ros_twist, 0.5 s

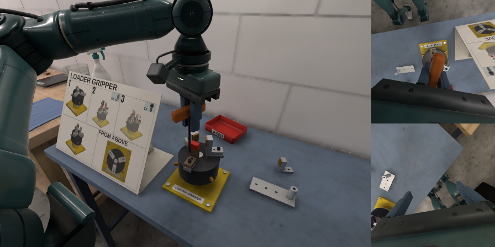R 346 -186 216, 0 -1 -100, -63 -77 0, 110. L 391 220 248, 0 -1 -100, 33 94 -1, 18. Base. Head 33 33. Camera 104 48 467, 70 45 -55, 54 -84 0

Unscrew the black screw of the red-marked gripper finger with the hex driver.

right_twist: {linear: {x: 0.000, y: 0.000, z: 0.000}, angular: {x: 0.00, y: 0.00, z: 0.00}}
right_gripper: {position: 0.110}
left_twist: {linear: {x: -0.003, y: -0.001, z: -0.052}, angular: {x: -0.01, y: 0.01, z: 0.81}}
left_gripper: {position: 0.000}
cmd_vel: {linear: {x: 0.000, y: 0.000}, angular: {z: 0.000}}
head: {pan: 0.00, tilt: 0.00}
